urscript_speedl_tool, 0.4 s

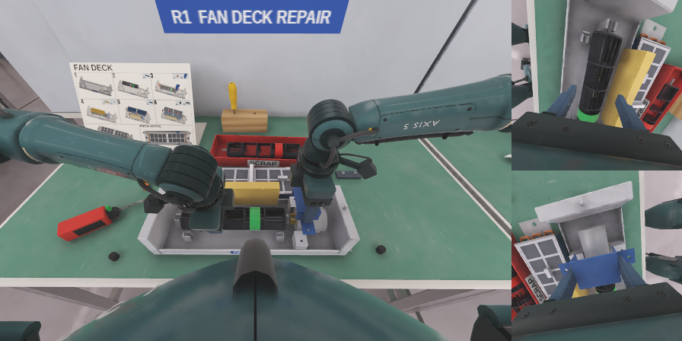R 114 375 247, 1 100 0, 0 0 -100, 68. L -85 386 230, 1 95 30, 0 -30 95, 72. Base. Head 0 47. Camera 495, 0 73 68, 100 0 0

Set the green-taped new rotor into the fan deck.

speedl(in_tool([-0.014, 0.005, 0.057, 0.00, 0.00, 0.00]), a=5) # right
rq_move(119) # right
speedl(in_tool([0.156, 0.093, -0.045, 0.16, -0.01, 0.00]), a=5) # left
rq_move(154) # left
set_base([0.000, 0.000, 0.000])
set_head([0.00, 0.00])
